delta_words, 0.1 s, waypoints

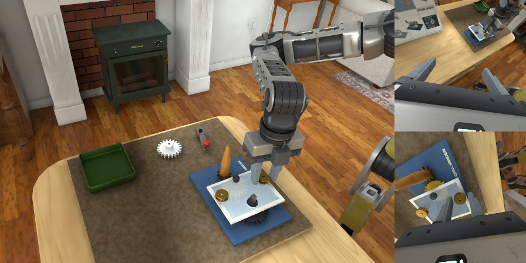R 172 528 483, 0 100 0, 96 0 28, 36. L 455 345 250, -73 67 16, 25 4 97, 110. Base. Camera 601, 3 64 77, 100 -4 0

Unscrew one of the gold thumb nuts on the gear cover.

R right 0 ccw 4 close 36 L right 0 B500500500
